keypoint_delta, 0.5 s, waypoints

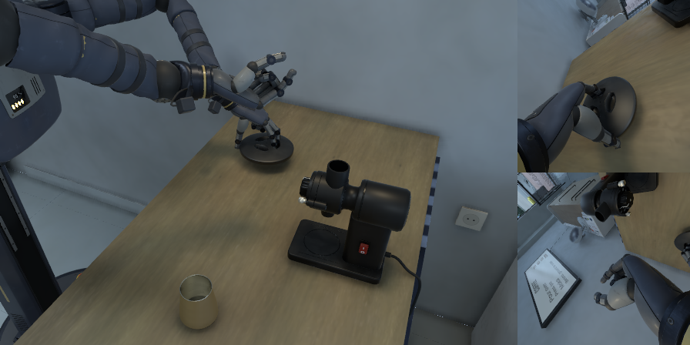R 51 318 718, 82 -52 23, 52 85 7, 12, tips 15 27 125, 15 64 126, 7 44 75, -10 40 66, -21 40 59. L 3 669 988, 8 100 -1, -99 8 7, 88, tips 15 8 124, 24 -95 125, 6 -96 126, -10 -42 56, -22 -42 51. Base. Camera 717, 1 61 79, 100 -1 0

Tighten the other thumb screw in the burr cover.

R491563488540556447520548416t500502500i500499500m500500500r500500501l500499500 L500500500515498498485500500t500480503i500513501m497509500r500500500l501500500 B500500500
